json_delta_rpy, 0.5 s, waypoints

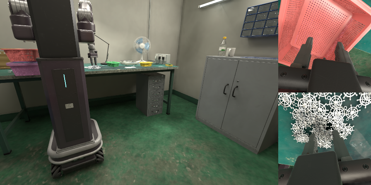R 416 -267 795, -8 -4 -100, 46 -89 0, 36. L 326 245 1014, -1 0 -100, 19 -98 0, 50. Base. Camera -1108 -65 963, 84 -43 -32, -45 -89 2

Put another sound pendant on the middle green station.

{"right": {"position": {"x": 0.8, "y": -0.3, "z": 25.0}, "rotation": {"roll": 0.0, "pitch": 0.1, "yaw": -0.1}, "grip": 0.33}, "left": {"position": {"x": -0.1, "y": 0.1, "z": 0.0}}, "base": {"forward": -0.1, "left": -0.2, "turn_left": 0.0}}
